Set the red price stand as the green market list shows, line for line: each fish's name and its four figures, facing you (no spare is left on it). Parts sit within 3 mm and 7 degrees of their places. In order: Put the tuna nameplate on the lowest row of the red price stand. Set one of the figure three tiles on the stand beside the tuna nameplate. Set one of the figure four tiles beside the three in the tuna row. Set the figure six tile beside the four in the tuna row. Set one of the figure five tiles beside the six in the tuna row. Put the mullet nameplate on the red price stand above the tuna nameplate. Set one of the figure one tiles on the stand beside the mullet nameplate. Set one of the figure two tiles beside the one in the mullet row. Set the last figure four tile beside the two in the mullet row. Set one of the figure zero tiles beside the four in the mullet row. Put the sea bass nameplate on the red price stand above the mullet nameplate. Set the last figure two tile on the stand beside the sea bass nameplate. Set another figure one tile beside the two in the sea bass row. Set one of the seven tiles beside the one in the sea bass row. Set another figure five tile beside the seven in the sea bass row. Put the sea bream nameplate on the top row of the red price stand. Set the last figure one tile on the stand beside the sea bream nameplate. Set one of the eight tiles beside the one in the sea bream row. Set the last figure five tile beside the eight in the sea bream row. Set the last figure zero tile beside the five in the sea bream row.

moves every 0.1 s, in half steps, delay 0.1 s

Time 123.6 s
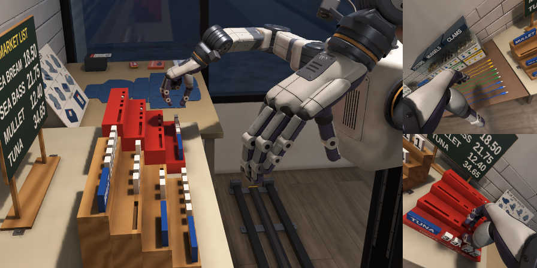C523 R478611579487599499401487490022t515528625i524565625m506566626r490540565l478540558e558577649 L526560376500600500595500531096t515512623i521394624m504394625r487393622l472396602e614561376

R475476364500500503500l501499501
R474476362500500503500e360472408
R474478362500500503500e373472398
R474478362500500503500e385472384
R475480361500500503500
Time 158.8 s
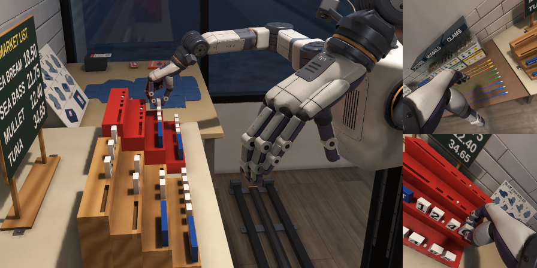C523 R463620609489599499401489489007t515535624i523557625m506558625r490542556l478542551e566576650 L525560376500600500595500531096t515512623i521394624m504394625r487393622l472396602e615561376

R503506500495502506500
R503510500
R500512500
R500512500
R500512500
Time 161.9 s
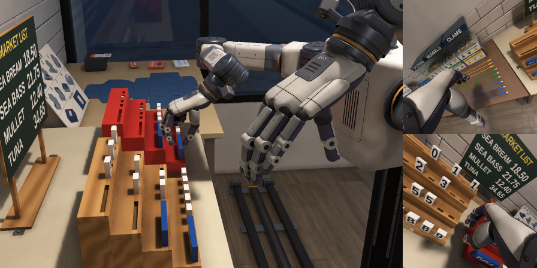C523 R483618518482598497402482491022t515528624i524565625m506565625r490540566l479539559e506580609 L525560376500600500595500531096t515512623i521394624m504394625r487393622l472396602e614561376

R534516362501500502500e453454338
R534514362500500503500e472426336
R532514363500500503500e488440344
R532514366e504458349
R529516366e516480352
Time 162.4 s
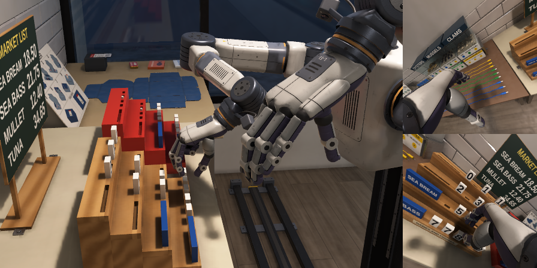C523 R491622483480598498402480491022t515528624i524565625m506565625r490540566l479539559e495570568 L525560376500600500595500531096t515512623i521394624m504394625r487393622l472396602e614561376

R523514368500500503500e525504364
R509516366
R493522375e533536395
R488534401e526564425
R491546434e521568449
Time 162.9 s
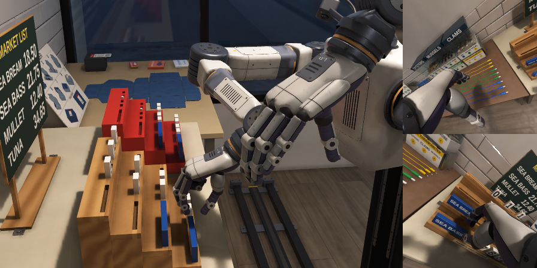C523 R494626450479598499403479491022t515528624i524565625m506565625r490540566l479539559e502571534 L525560376500600500595500531096t515512623i521394624m504394625r487393622l472396602e615561376

R493546468e512546476
R496536491e504524495
R498520501e500516503
Re500508503
hold
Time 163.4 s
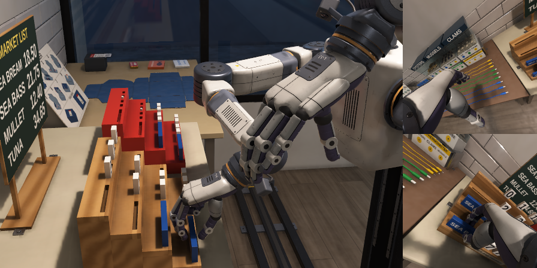C523 R493635444479598498403479491022t515528624i524565625m506565625r490540566l479539559e505581527 L525560376500600500595500531096t515512623i521394624m504394625r487393622l472396602e614560376

hold
hold
Rt500504500i500495500m500496500
hold
R500498500500500497500t500504500i500495500
Rt500504500i500495500m500496500
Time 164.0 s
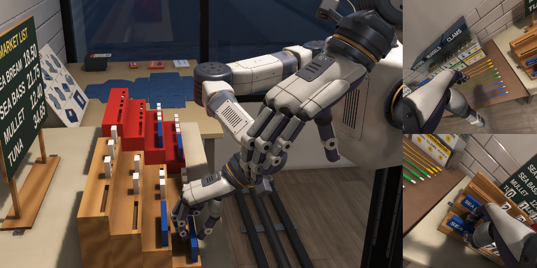C523 R493635444479598498403479491016t515531624i524562625m506562625r490540566l479539559e505581527 L525560376500600500595500531096t515512623i521394624m504394625r487393622l472396602e615560376

Ri500495500
R498498501t500504500i500495500m500496500
R498480501t500499500i500500499m500496500
R500456503m500496500
R495424514t501505499i499496499m500500499
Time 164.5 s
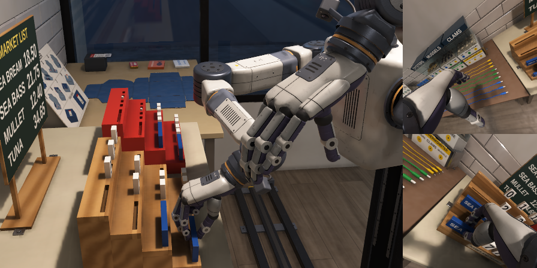C523 R493633444481598498402480491010t515533625i524557626m506558625r490540566l479539559e505581527 L525560376500600500595500531096t515512623i521394624m504394625r487393622l472396602e615560376

R488404534t501512497i499493499m500499499r500500498l500501499
R475412569500498497500t501517495i498491498m500497498r500500497l501500497
R463432600m500494497e464468605
R458454620500500497500t502515495i498492497r500500497l501501497
R457466623500500497500r500500497l501500497
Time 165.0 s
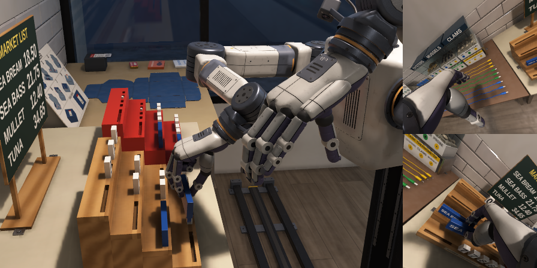C523 R488614457481598498402481490007t514535624i524556626m506558625r491540564l479539557e499570541 L526560376500600500595500531096t515512623i521394624m504394625r487393622l472396602e615560376

R456472624l500500498
R456474624502500496500t503515495r499500497l500500498
R456476624
R454478625502500496500i499491497r500501497l500501498
R455482627
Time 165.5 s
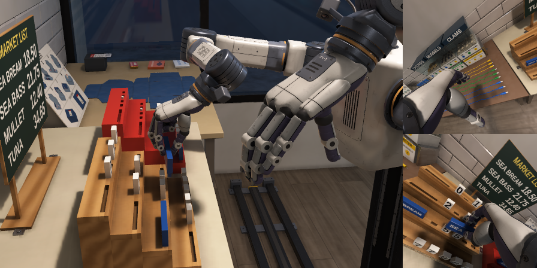C523 R477606489484599498402484490007t514535624i524556626m507558625r490540560l479539553e496566575 L525560376500600500595500531096t515512623i521394624m504394625r487393622l472396602e615561376

R455484627500500497500
R457486625500500497500r499501498l500501499
R455488627500500497500
R455492627500500497500
R454494628r500502499l500501499
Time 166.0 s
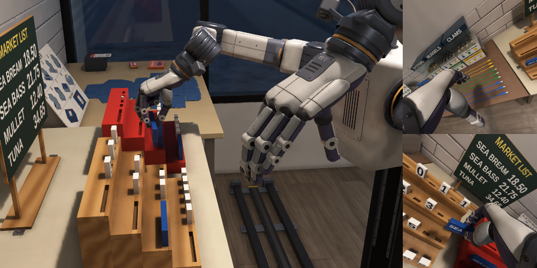C523 R466602521486599499402486490007t514535624i525556626m507558625r490541557l478541551e506568607 L525560376500600500595500531096t515512623i521394624m504394625r487393622l472396602e615561376

R456498621
R460506613
R471522587
R479536558
R489540528
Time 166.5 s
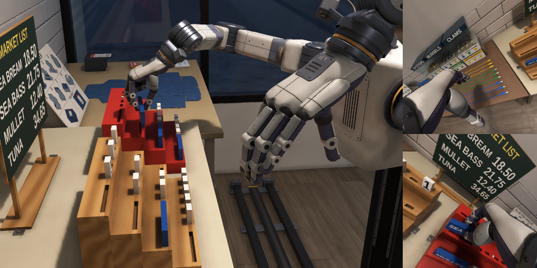C523 R455603550487599498401487490007t514535624i525556626m507558625r490543556l478542550e522572628 L525560376500600500595500531096t515512623i521394624m504394625r487393622l472396602e615561376

R496532508
R500520500
Rt504515496m499494498
hold
hold
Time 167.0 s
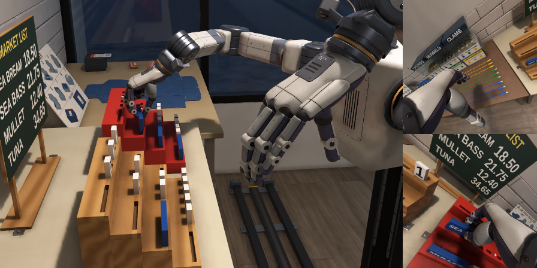C523 R454610554487599499401487490007t515534624i525556626m507558625r490543556l478542550e525575631 L525560376500600500595500531096t515512623i521394624m504394625r487393622l472396602e615561376

hold
R499500498496506498500
R497502500489516496500
R497502502489518496500
R498504501493510498500
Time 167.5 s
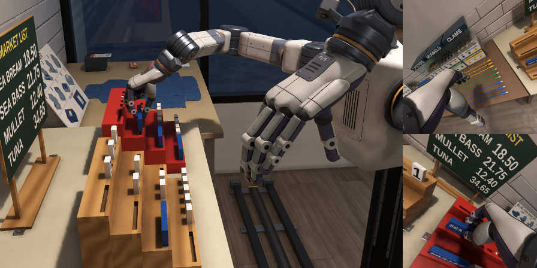C523 R454610554488599496401488495007t515534625i525556626m506557625r490543556l478542550e524575630 L525560376500600500595500531096t515512623i521394624m504394625r487393622l472396602e615561376

R500504500t503515495i497490497m500495498
R500508500
R500512500
R500514500
R500514500
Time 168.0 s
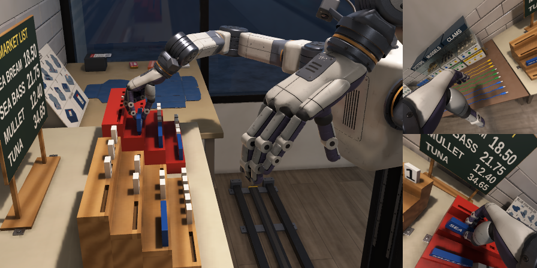C523 R453612554489599493401489500007t515534625i524556626m506558625r490543556l478542550e524575630 L525560376500600500595500531096t515512623i521394624m504394625r487393622l472396602e615561376

R500516500
R500516500
R497500500
R497500500
hold
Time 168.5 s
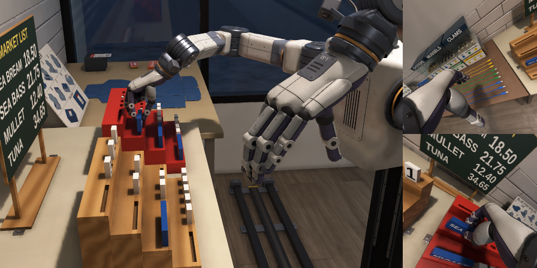C523 R454612554489599493401489500007t515535625i524556626m506558625r490543556l478542550e524576631 L526560376500600500595500531096t515512623i521394624m504394625r487393622l472396602e615561376

hold
hold
R500502500
R500498500
R500486500
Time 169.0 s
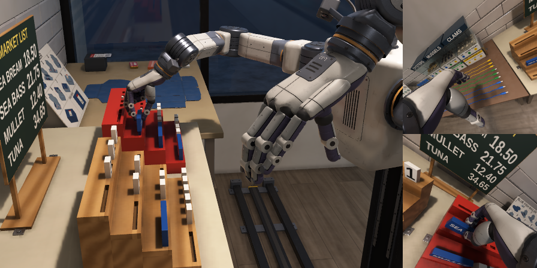C523 R453612554489599493401489500007t515535625i524556626m506558625r490543556l478542550e524576630 L525560376500600500595500531096t515512623i521394624m504394625r487393622l472396602e615561376

R500476500
R500480500
R500490500i497489495
hold
hold
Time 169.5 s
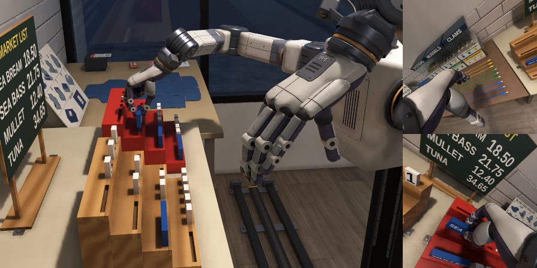C523 R454609554489599493401489500007t515535625i524556626m506558625r490543556l478542550e524575630 L525560376500600500595500531096t515512623i521394624m504394625r487393622l472396602e615561376

hold
hold
hold
R500502500507500500500
R502502499512498499500
R500504497516498498500
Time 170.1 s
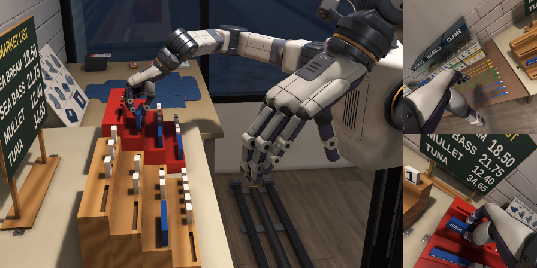C523 R454609554489599496401489499007t515535625i523556626m506558625r490543556l478542550e523575630 L525560376500600500595500531096t515512623i521394624m504394625r487393622l472396602e615561376

R500504497515498496500
R500502497509498498500
hold
hold
hold
R500504500502500499500
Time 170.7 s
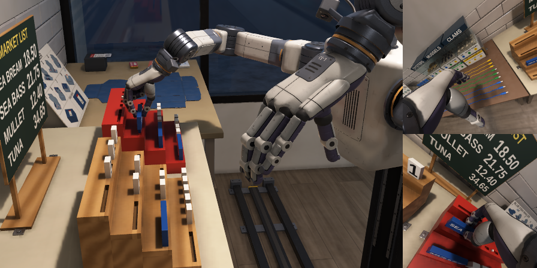C523 R454609554491599504400491497007t515535625i523556626m506558625r490543556l478542550e521574627 L525560376500600500595500531096t515512623i521394624m504394625r487393622l472396602e615561376

R500508500503498498500
R500512500
R500512500
R500512500
R500512500
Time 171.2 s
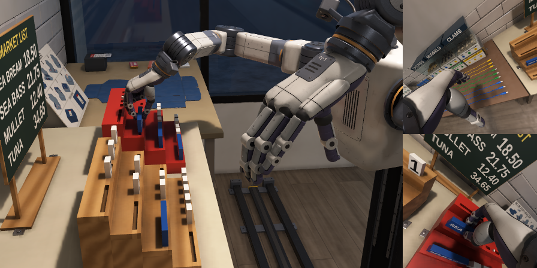C523 R454612554491599505400492496007t515535625i523556626m506558625r490543556l478542550e521574627 L525560376500600500595500531096t515512623i521394624m504394625r487393622l472396602e615561376

R500512500
R500510500t503514496
R500506500
hold
hold
